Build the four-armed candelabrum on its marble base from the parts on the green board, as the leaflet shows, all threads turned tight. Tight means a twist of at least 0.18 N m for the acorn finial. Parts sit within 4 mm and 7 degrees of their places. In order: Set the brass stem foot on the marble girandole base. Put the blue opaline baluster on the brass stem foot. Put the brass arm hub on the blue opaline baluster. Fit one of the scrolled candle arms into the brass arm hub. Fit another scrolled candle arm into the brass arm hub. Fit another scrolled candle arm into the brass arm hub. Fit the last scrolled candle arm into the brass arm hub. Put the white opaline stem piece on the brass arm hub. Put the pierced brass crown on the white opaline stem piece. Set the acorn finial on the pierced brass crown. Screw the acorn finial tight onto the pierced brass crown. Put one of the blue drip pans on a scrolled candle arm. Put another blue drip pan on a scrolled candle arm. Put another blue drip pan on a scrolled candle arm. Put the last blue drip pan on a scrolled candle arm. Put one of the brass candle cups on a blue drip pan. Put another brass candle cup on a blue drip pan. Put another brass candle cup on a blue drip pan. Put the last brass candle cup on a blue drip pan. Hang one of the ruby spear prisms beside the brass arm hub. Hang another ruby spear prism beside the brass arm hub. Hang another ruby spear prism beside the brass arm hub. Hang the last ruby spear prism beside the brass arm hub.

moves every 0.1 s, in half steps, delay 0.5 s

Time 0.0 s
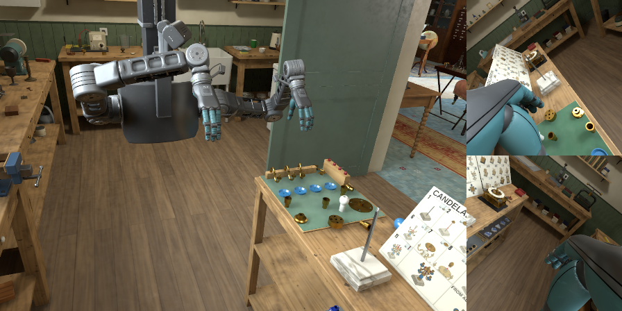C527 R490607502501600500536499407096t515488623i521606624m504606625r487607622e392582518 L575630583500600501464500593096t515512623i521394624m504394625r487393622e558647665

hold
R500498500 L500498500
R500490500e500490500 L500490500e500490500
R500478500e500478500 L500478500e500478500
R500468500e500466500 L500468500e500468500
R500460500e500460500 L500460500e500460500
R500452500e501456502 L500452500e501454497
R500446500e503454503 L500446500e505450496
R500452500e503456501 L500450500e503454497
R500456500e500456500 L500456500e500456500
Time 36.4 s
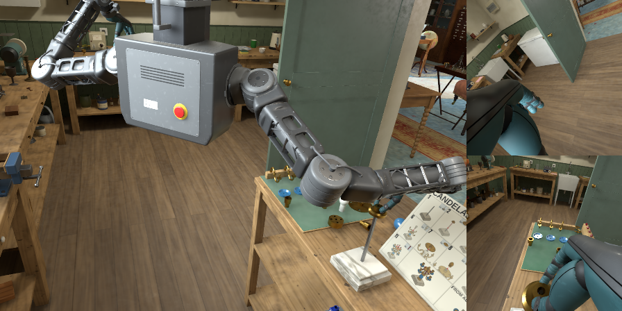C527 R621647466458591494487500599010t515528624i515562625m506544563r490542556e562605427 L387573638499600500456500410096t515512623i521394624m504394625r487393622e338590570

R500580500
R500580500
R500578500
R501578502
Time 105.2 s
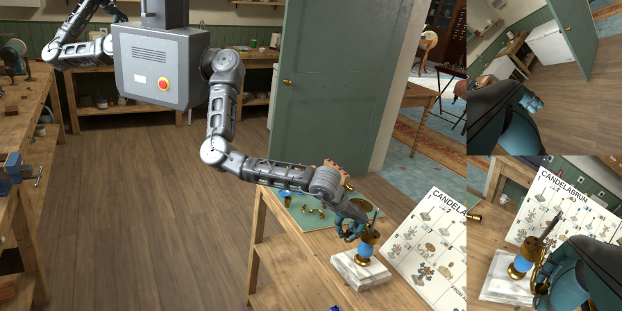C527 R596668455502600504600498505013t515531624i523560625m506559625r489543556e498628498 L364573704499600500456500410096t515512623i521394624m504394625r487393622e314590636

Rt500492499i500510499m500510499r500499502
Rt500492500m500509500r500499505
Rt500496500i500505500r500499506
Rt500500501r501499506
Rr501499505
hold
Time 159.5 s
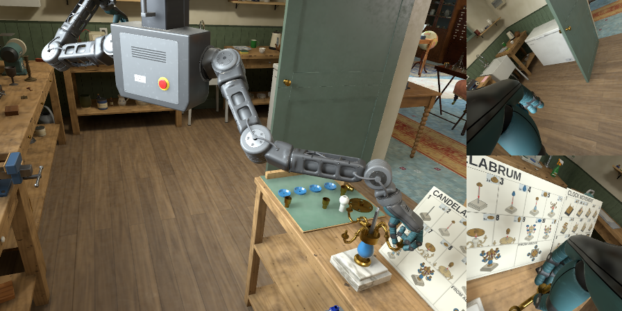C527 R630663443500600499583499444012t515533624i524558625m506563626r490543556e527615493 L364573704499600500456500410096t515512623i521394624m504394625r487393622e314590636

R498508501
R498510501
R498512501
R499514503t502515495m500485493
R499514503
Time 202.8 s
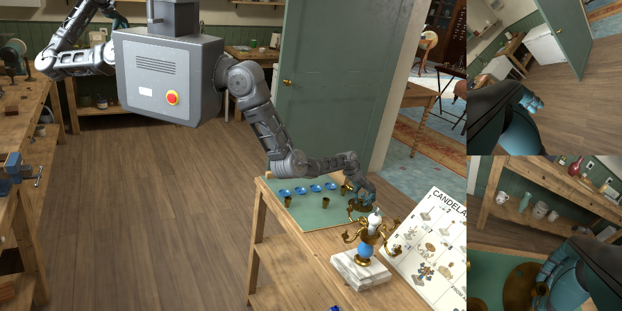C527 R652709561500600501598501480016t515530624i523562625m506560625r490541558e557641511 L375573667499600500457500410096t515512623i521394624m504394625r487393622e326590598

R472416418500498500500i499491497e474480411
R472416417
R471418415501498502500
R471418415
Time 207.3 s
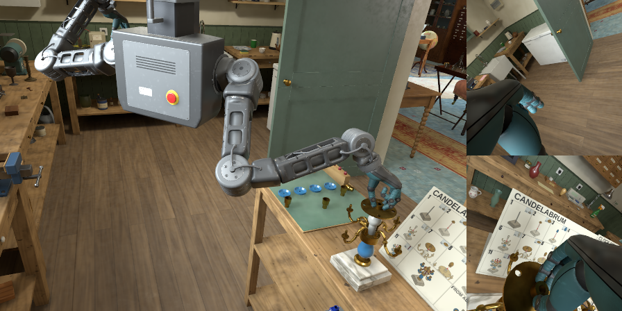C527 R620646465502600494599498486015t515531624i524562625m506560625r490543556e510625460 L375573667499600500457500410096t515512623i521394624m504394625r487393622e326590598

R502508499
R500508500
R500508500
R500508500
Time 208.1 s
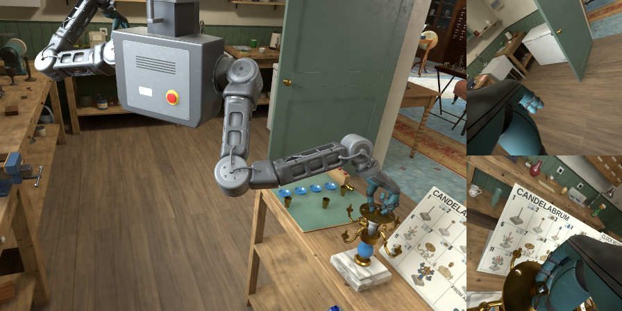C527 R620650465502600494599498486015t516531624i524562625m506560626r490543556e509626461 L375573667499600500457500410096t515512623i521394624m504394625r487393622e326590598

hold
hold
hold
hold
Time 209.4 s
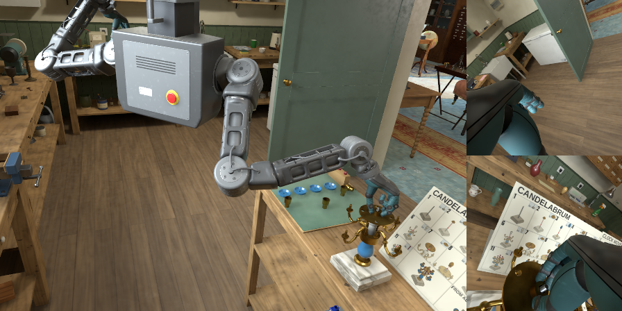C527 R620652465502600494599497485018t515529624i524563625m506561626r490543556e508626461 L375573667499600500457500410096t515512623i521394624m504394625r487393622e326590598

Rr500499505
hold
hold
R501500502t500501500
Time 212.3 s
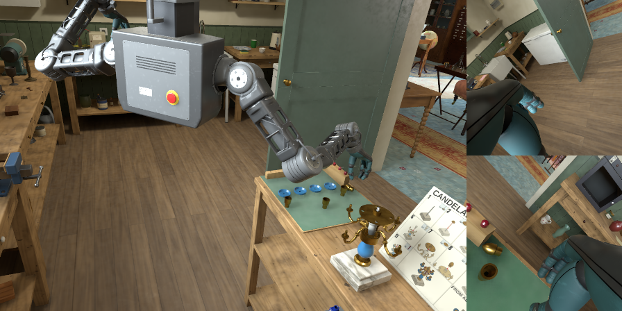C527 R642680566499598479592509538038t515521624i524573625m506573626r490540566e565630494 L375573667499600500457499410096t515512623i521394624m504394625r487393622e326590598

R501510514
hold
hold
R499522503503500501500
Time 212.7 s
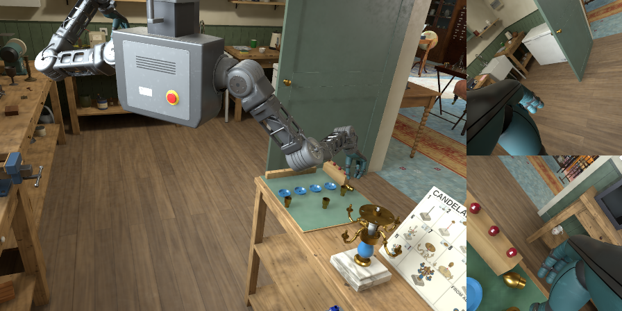C527 R647692587501597476587511548038t515521624i524573625m506573626r490540566e570632515 L375573667499600500457499410096t515512623i521394624m504394625r487393622e326590598

R498544505
R497556503503498501500
R499552503503498501500
R501544497
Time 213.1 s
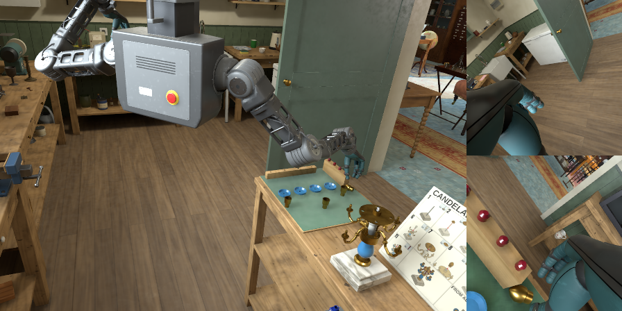C527 R648694591503597475585511551038t515521624i524573625m506573626r490540566e570632520 L375573666499600500457500410096t515512623i521394624m504394625r487393622e326590598

R502532499
R500518500
hold
hold
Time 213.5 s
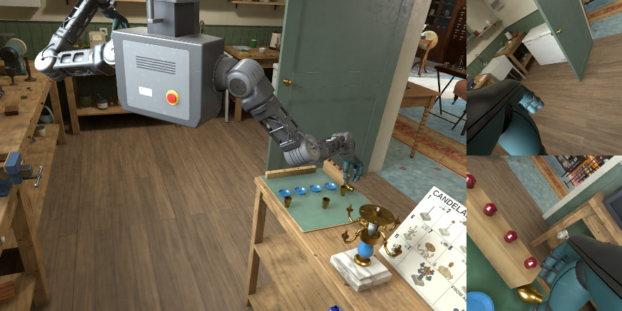C527 R648701592502597477585511552038t515521624i524573625m506573626r490540566e569633522 L375573667499600500457500410096t515512623i521394624m504394625r487393622e326590598

hold
R502500499500498500500t500505500i500495500m500494499
R501500497
Rt500505500i500495500m500494500
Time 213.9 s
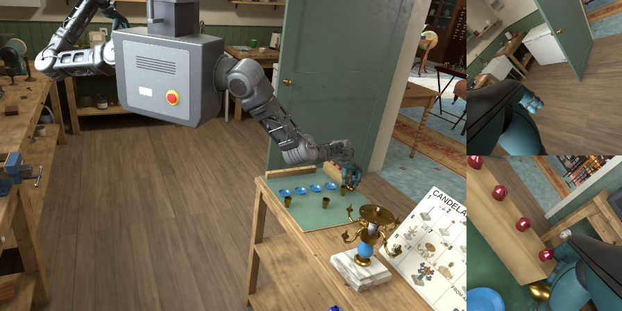C527 R648708592502597477585511552038t515521624i524573625m506573626r490540566e568634525 L375573667499600500457500410096t515512623i521394624m504394625r487393622e326590598

Rt500504500i500495500m500495500
Rt500504500i500495500m500495500
Rt500501500i500495500m500495500
Rt500504499i500499499m500498499
Rt501512497i499497499m500496498r500500498
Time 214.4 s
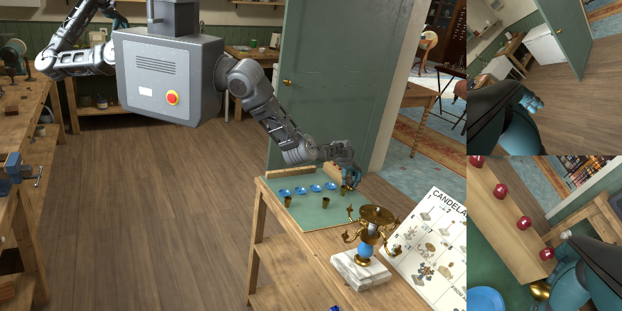C527 R648709592502597477584511553030t515524624i524569625m506569625r490540566e568634525 L375573667499600500457500410096t515512623i521394624m504394625r487393622e326590598

Rt502519495i499494498m500494497r500500497
Rt501517495i499492498
Rt501517495i499490497m499491496r500500497
Rr500500497
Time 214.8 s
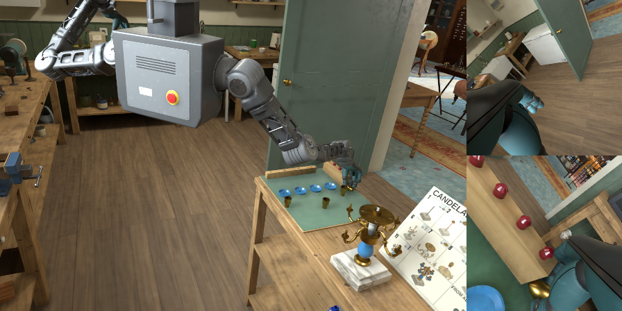C527 R648709592502597477584511553024t515526625i524565626m506564626r490540566e568634525 L375573667499600500457500410096t515512623i521394624m504394625r487393622e326590598

Rm499491497
R500496500r500500497
R500474500
R503450492501500502500
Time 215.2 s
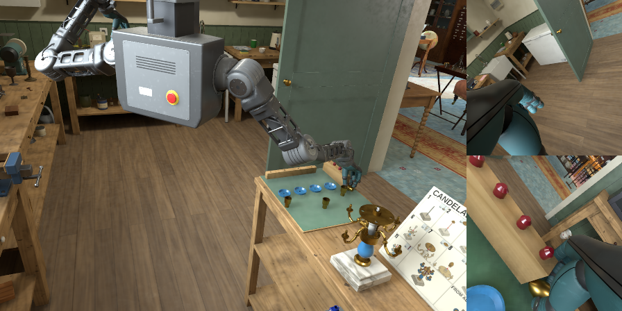C527 R648709592502597477584511553021t516529624i524566625m507564625r490540563e568634525 L375573667499600500457500410096t515512623i521394624m504394625r487393622e326590598

R514436460510506509500r500501498
R524436424519514516500
R530438400528518521500
R529440394532520522500r500501499
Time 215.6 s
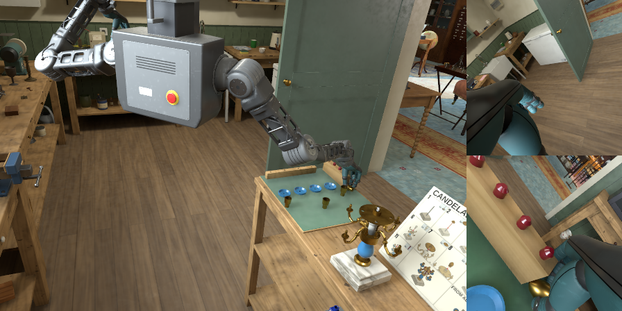C527 R648709592502597477584511553021t516529624i524565625m506564625r490540560e568634525 L375573667499600500457500410096t515512623i521394624m504394625r487393622e326590598

R525442389535520523500
R518444388536520520500
R512444388535520518500
R506446388535522518500
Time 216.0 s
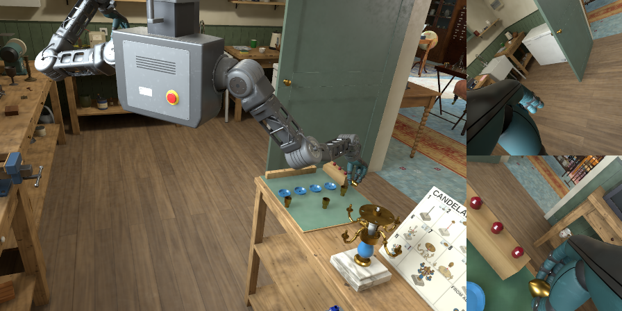C527 R650697584496599484586512550021t516529624i524565625m506564625r490541557e570632514 L375573667499600500457500410096t515512623i521394624m504394625r487393622e326590598

R499448387537520518500
R494448386536520516500
R487450385536520514500
R482448387537520511500
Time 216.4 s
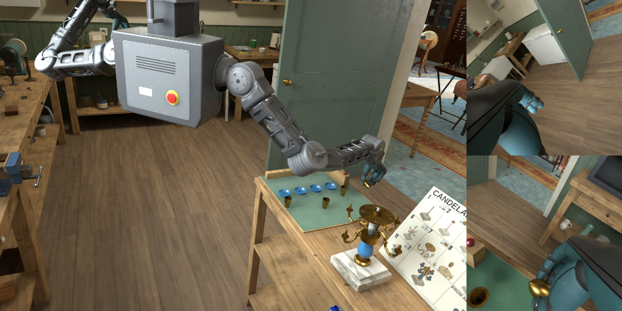C527 R655685562480597510590514540021t516529624i524565625m506564625r490542556e568628496 L375573666499600500457500410096t515512623i521394624m504394625r487393622e326590598

R476450389537520511500
R470452391536518510500
R467452393535518508500
R460454393535518508500
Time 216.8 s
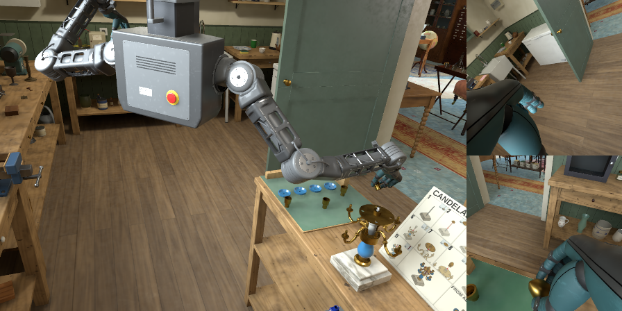C527 R655673540472588538594516531021t516529624i524565625m506564625r490542556e560628484 L375573666499600500457500410096t515512623i521394624m504394625r487393622e326590598

R455454395537518507500
R451456397536518505500
R447456398536518503500
R444458401533516502500e452502482
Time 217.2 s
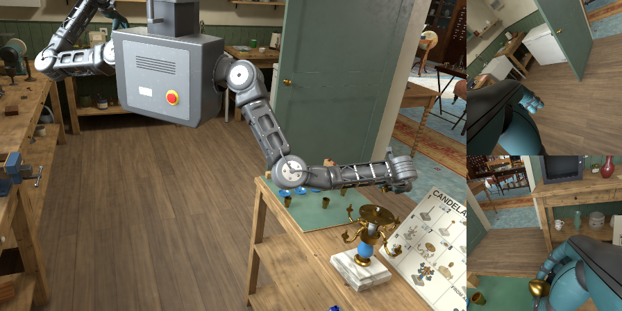C527 R650662518474573564596516521021t515529624i524565625m506564625r490542556e550631478 L375573667499600500457500410096t515512623i521394624m504394625r487393622e326590598

R439458404532516500500t500516495r499501500
R436458407532516500500
R434464414532514498500
R440474423527512498500
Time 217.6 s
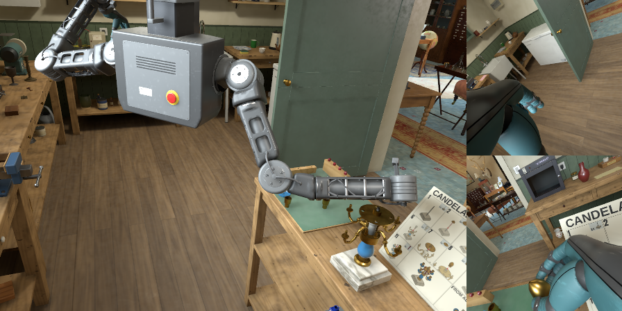C527 R641652496481552583598516512021t515529624i524565625m506564625r490542556e540633474 L375573667499600500457500410096t515512623i521394624m504394625r487393622e326590598

R459498445517508500500
R481518469509504501500
R496520489
hold
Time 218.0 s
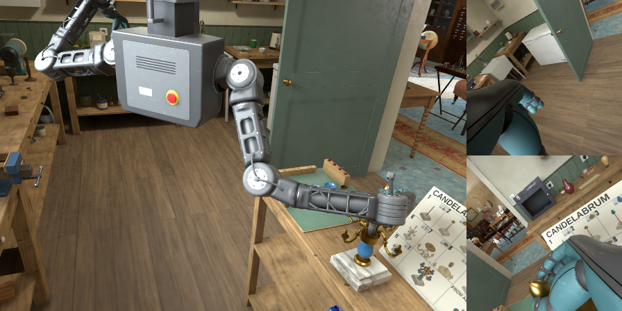C527 R629642476492531595599514503021t515529624i524565625m506564625r489543556e530634471 L375573666499600500457500410096t515512623i521394624m504394625r487393622e326590598

hold
hold
R502500499499500498500
R502502499500500496500
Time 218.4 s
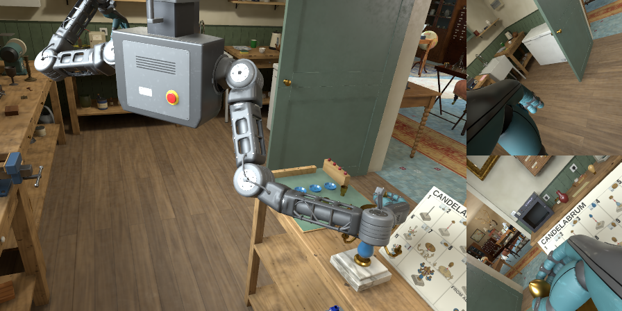C527 R620640464499518598599514498021t514528624i524565625m506564625r489543556e525634470 L375573666499600500457500410096t515512623i521394624m504394625r487393622e326590598

R502506499
R500508500
R499510498
R500510500t502516495m500491496
R500510500
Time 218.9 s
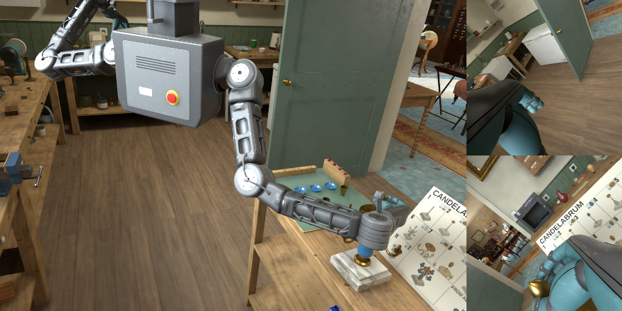C527 R620641464499518598599513499021t514528624i524565625m506564625r489543556e525634470 L375573667499600500457500410096t515512623i521394624m504394625r487393622e326590598

R500510500
R500510500
R500510500
R500508500
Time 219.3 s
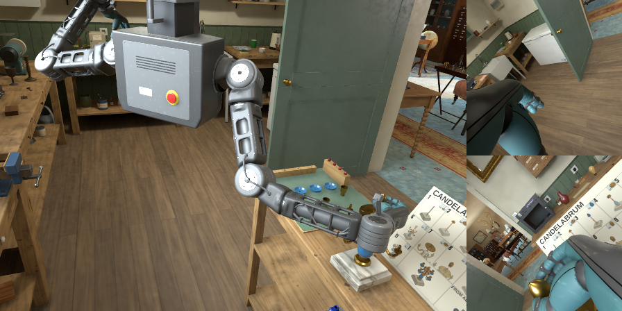C527 R620643464499518598599512499021t514528624i524565625m506564625r489543556e526634471 L375573667499600500457500410096t515512623i521394624m504394625r487393622e326590598

hold
R501500497
hold
hold
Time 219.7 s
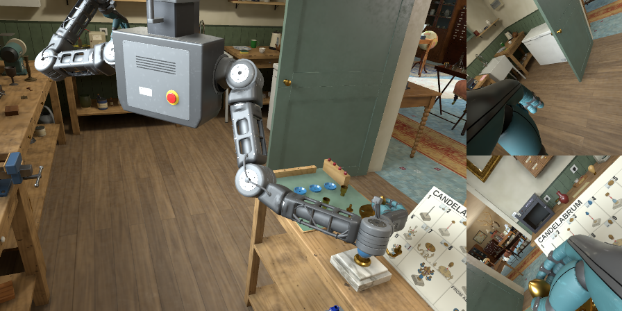C527 R620645464499518598599512499021t516528624i524565625m506563625r489543556e526635471 L375573667499600500457500410096t515512623i521394624m504394625r487393622e326590598

Rt500509498i499496499m500496499
Rt500501500i500501500m500500501
Rt500498500i500502500m500502500
Rt500496500i500504500m500504500
Rt500494500i500506500m500509499r500499502
R500500500t499495500r501498506
Rt499498500m500505500r501497507
Ri500502500r500498506
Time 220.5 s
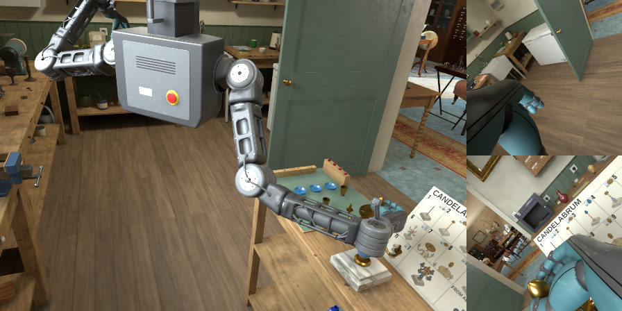C527 R620646464499518598599512499024t516526624i524566625m507564626r489543556e526635471 L375573667499600500457500410096t515512623i521394624m504394625r487393622e326590598

Rr500499504
hold
R500496500487500499500
R501492502461500500500r500500501
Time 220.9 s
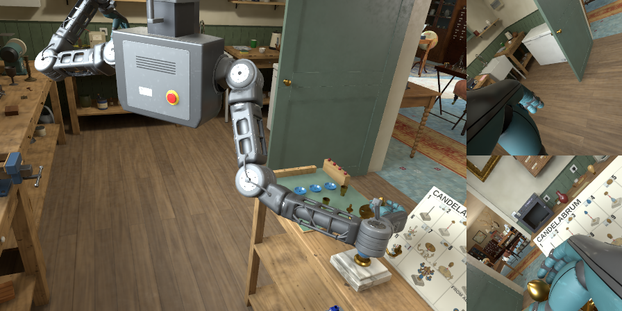C527 R620646464499518598599512499036t516521624i524571625m507572625r490541560e526635471 L375573667499600500457500410096t515512623i521394624m504394625r487393622e326590598

R499488503442500501500
R500486504437500499500
R500488506437498499500
R499490509435498499500
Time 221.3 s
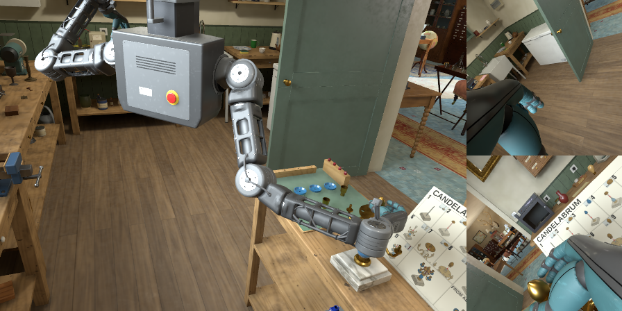C527 R620646464499518598599512499037t515521624i524573625m507573625r490540565e526635471 L375573667499600500457500410096t515512623i521394624m504394625r487393622e326590598

R499492509435500499500
R500494511437500499500
R500494511437500499500
R500494511437500499500
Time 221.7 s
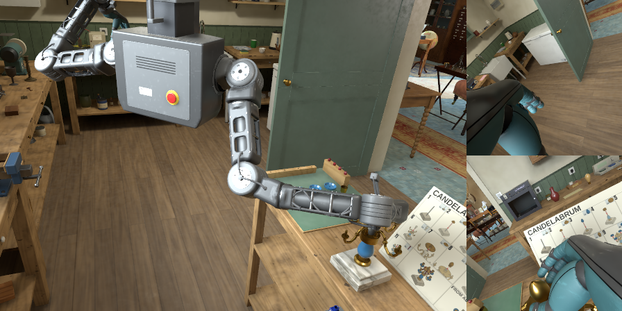C527 R620645464499555584599510494037t515521624i524573625m507573625r490540566e520632467 L375573667499600500457500410096t515512623i521394624m504394625r487393622e326590598

R498496511437498499500
R499498513435498499500e497490493
R500498511451498500500e507508506
R500498506476494499500e506510509
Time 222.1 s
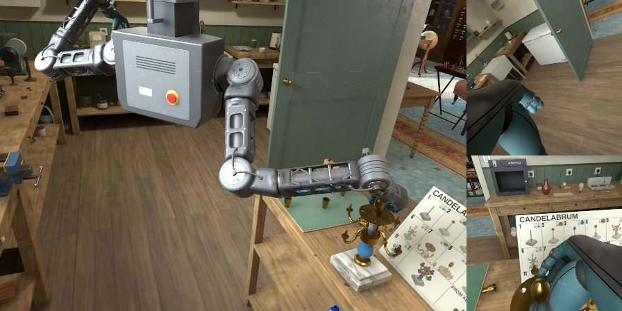C527 R620645464499587550599506491037t515521624i524573625m507573625r490540566e514627462 L375573667499600500457500410096t515512623i521394624m504394625r487393622e326590598

R500500500494484500500
R499500498498468501500
R499500498500444500500
R499500498500416500500e518476480
